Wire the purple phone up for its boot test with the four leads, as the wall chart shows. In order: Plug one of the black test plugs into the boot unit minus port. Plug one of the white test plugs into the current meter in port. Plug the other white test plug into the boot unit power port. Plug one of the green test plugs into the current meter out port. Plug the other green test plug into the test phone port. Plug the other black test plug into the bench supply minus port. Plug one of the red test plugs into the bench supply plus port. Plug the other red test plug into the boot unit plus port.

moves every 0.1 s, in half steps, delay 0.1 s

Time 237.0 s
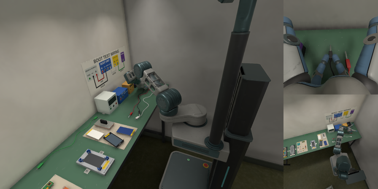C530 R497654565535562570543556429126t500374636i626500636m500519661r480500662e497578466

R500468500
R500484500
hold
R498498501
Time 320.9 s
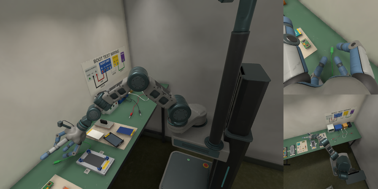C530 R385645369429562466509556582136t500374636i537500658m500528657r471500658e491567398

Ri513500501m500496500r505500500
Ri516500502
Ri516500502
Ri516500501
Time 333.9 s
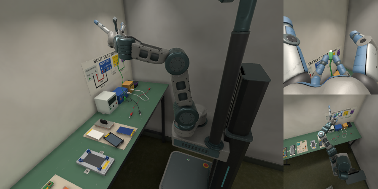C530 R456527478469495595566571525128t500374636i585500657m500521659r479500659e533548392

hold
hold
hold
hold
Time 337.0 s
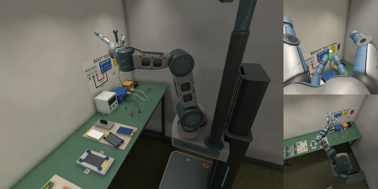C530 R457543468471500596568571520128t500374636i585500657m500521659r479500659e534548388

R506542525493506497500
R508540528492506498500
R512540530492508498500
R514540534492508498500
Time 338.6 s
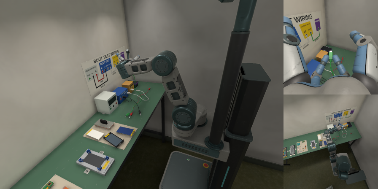C530 R475585505503529596570567477128t500374636i585500657m500521659r479500659e521552402

R538576559482518502500
R538578556483518504500
R538580552483518504500
R537582550483516504500
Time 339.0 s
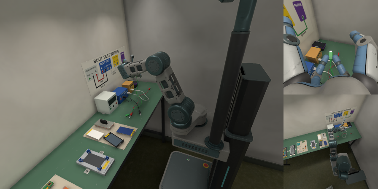C530 R483601517515541590565565460128t500374636i585500657m500521659r479500659e515555412

R537584547486516504500
R536586546486516504500
R532586543486514504500
R531588542487514506500
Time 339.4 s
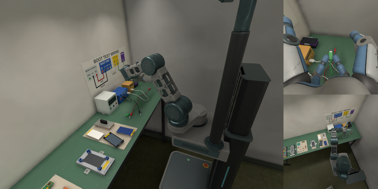C530 R491619527525551583557561446128t500374636i585500657m500521659r479500659e510559423

R531590537490512506500
R527590535492510505500e486538549
R523582528493508504500e490546540
R515568519495506503500e494548525
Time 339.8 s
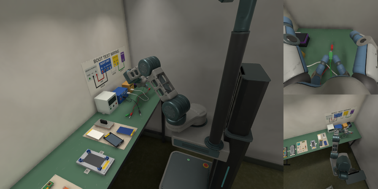C530 R498638535530558576549559436128t500374636i585500657m500521659r479500659e506566435

R508544512e499538510
R503522505e500522504
hold
hold
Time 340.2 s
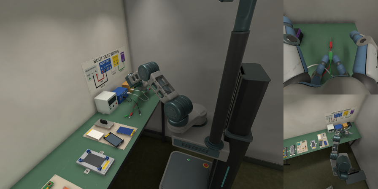C530 R500649538531560574547558433128t500374636i585500657m500521659r479500659e505574439

R500498500
hold
hold
hold
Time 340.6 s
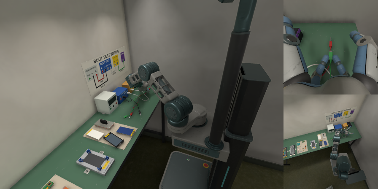C530 R500649538531560574547558433128t500374636i585500657m500521659r479500659e505574439

hold
R497492499
R489480498500498500500
R479462497501496497500
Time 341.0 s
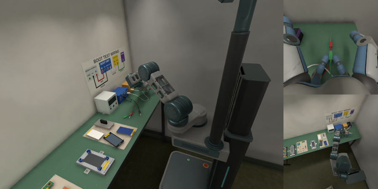C530 R499647538531560574547558433128t500374636i585500657m500521659r479500659e505573438

R471444495502494496500
R460432497505492497500
R455426500505492497500
R454424506507490496500
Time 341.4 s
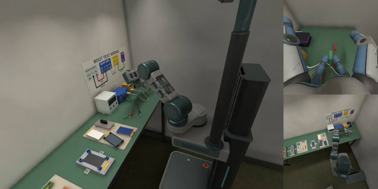C530 R492634537528557577552558438128t500374636i585500657m500521659r479500659e504569434

R453424511508490497500
R453428516508490497500
R450428522508488497500
R452432533508488497500
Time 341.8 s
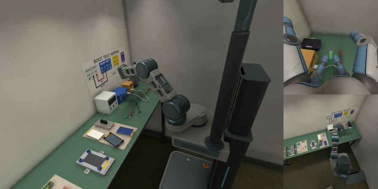C530 R481618540523552582558560445128t500374636i585500657m500521659r479500659e502567434

R457436541508488497500
R463448554508488497500
R471458559506490498500
R482474547504494500500
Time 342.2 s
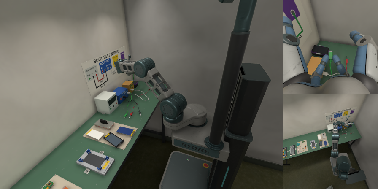C530 R474608549518549585563561452128t500374636i585500657m500521659r479500659e499567438

R492488529503496501500
R506500510501500502500
R519510500
R536526494498506501500
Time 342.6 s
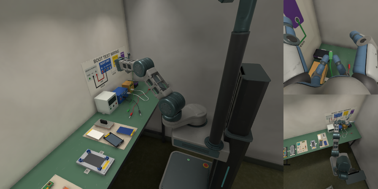C530 R473606554517548586563562453128t500374636i585500657m500521659r479500659e498568443

R552538488494510502500
R564550488492512503500
R569560489492514503500
R568566492492514503500e517512504
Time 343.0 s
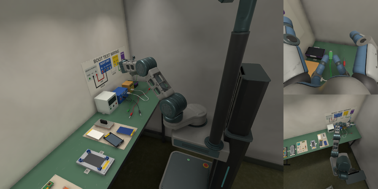C530 R485615552522551583559561447128t500374636i585500657m500521659r479500659e502567441

R565570494491514501500
R562574496492512503500
R558578499492512503500
R550582501493510504500
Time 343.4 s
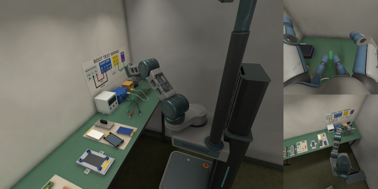C530 R500632551529556577552559437128t500374636i585500657m500521659r479500659e506570443

R540584503493510504500
R525572503
R513556501498504501500
R504532500
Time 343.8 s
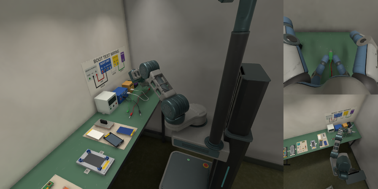C530 R505646552532559574547558433128t500374636i585500657m500521659r479500659e506574447

R503514501
hold
hold
hold
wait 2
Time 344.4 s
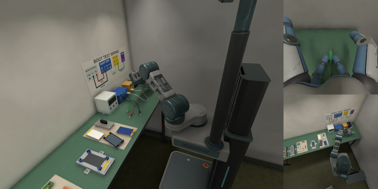C530 R506649552532559574547558433128t500374636i585500657m500521659r479500659e506576448

R499506503
R500512504
R500516504
R500518504
R501514502
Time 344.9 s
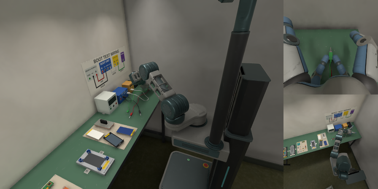C530 R506651552532559574547558433128t500374636i585500657m500521659r479500659e505577449

R500508500
hold
R500500500
hold
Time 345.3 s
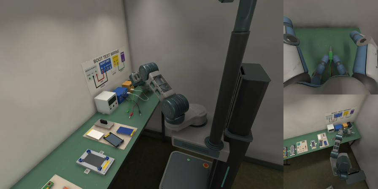C530 R506653552532559574547558433128t500374636i585500657m500521659r479500659e505578450

hold
Rm500508500r492500500
Rm500506499r494500499
Rm500506499r494500499
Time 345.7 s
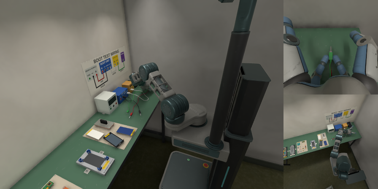C530 R506653553532559574547558433133t500374636i585500657m500525658r475500659e505578450

hold
Rm500501500r500500499
Rm500499500
hold
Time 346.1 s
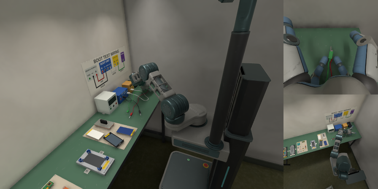C530 R506653553532559574547558433134t500374636i585500657m500527658r474500658e505578450

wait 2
Ri507500498
Ri516500494
Ri516500494
Ri515500493
Ri515500492
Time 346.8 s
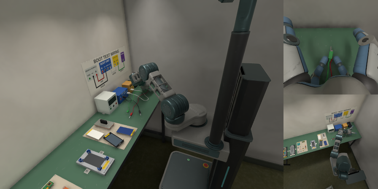C530 R506653553532559574547558433134t500374636i597500653m500526658r474500658e505578450

Ri514500492
Ri511500493
Ri508500495
Ri506500496
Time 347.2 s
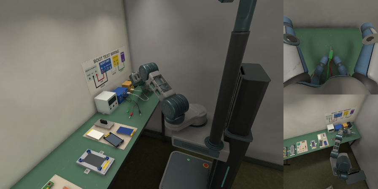C530 R506653553532559574547558433134t500374636i614500644m500526658r474500658e505578450

Ri505500497
Ri505500497
Ri505500497
Ri505500497
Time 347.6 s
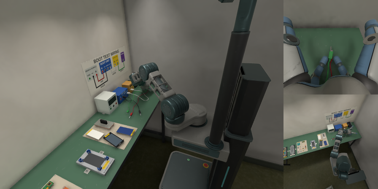C530 R506653553532559574547558433134t500374636i620500640m500526658r474500658e505578450

R500498500i505500496
R499494498497502502500i503500497
R496494498490508504500
R492498495482514509500i501500499
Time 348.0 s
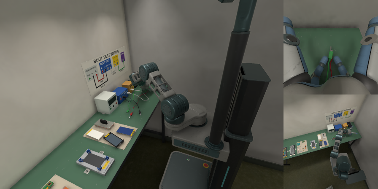C530 R506652552532560573546557432134t500374636i626500636m500526658r474500658e505577450

R491508494478516509500
R493512493479514511500
R494514494484510508500i499500500
R496510498i499500500
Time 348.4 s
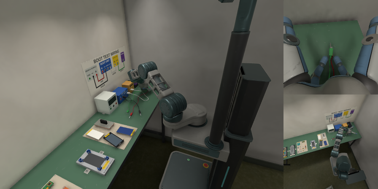C530 R504654551535571561535550421134t500374636i627500635m500526658r474500658e504577454

R498506501498502501500
hold
hold
hold
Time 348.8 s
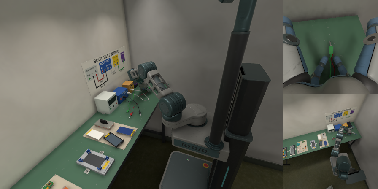C530 R504655551535574557532548418134t500374636i623500638m500526658r474500658e503577455

Rm500494501r506500501
hold
Rm500494501r506500501
Rm500492500r507500500
Rm500491499r508500499
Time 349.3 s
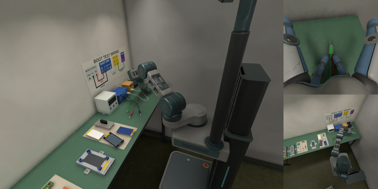C530 R504655551535574558532548419129t500374636i623500638m500521659r479500659e503577455

Rm500490497r509500498
Rm500489496r510500497
Rm500487494r511500496
Rm500487493
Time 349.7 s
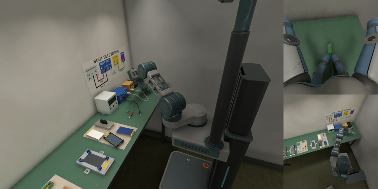C530 R504655551535574558532548419121t500374636i623500638m500514658r485500658e503577455

hold
Rr510500496
Rm500488494
hold
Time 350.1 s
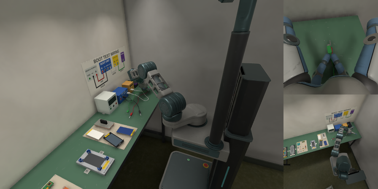C530 R504655551535574558532548419120t500374636i623500638m500513658r486500659e503577455

R500496500
R500490500
R500480500
R500470500
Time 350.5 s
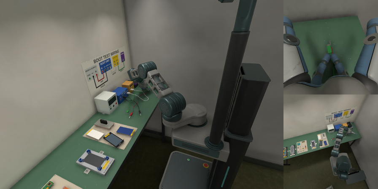C530 R504654551535574558532548419120t500374636i623500638m500513658r486500659e503576455

R500470500
R500480500
R500492500
hold
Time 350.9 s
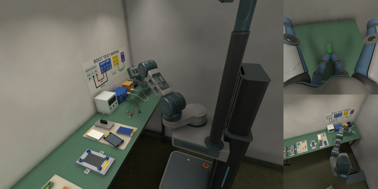C530 R504649550535574558532548419120t500374636i623500638m500513658r486500659e504575454

R500498500
hold
hold
hold
R497498499500494500500
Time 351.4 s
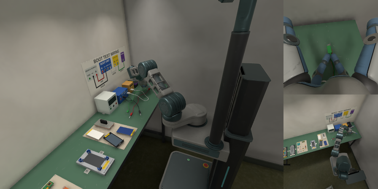C530 R504649550535574558532548419120t500374636i623500638m500513658r486500659e504575454

R494494499501486502500
R491488496502474503500
R488486496503464505500
R484488494503454508500
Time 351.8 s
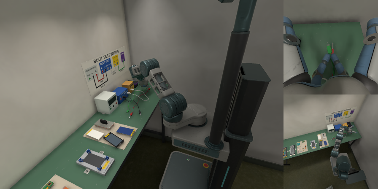C530 R502647550523574563545550426120t500374636i623500638m500513658r486500659e509570449

R483490492503448508500
R483492492501444509500e561474473
R481496493501444509500e559484481
R481498493499444510500
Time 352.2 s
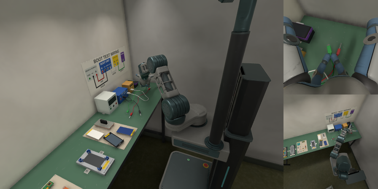C530 R497645549494573568567553448120t500374636i623500638m500513658r486500659e521565444

R479500492499444510500
R480502494499444510500
R480506494498444511500
R477506498496444509500
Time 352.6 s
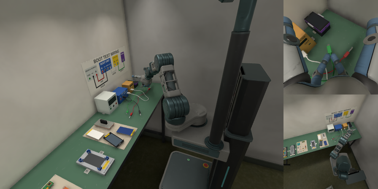C530 R492646547464572559578558477120t500374636i623500638m500513658r486500659e529564447

R474510500496444509500
R468512502495446508500
R465516505494448509500
R461516510494458506500
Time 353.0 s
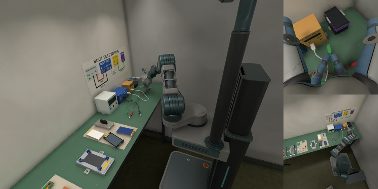C530 R486647546444571542579561503120t500374636i623500639m500513658r486500659e533568457

R464516514496470505500
R471508511499484503500
R485504507499494503500
hold
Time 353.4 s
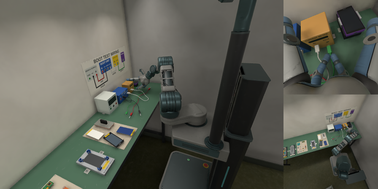C530 R479650548435571529576563516120t500374636i623500639m500513658r486500659e533575469

hold
R501500502
hold
hold
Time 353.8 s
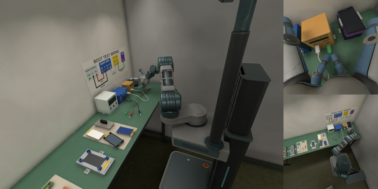C530 R478650548435570529576564516120t500374636i623500639m500513658r486500659e533575470

hold
hold
hold
hold
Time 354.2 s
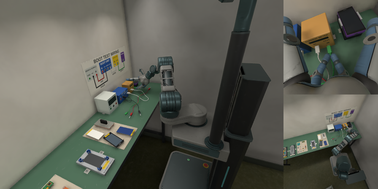C530 R478650548435570529576564516120t500374636i623500639m500513658r486500659e533575470

hold
hold
R497498502497500499500e498506501
R493498504494500502500e498508508
R493498504e499508510
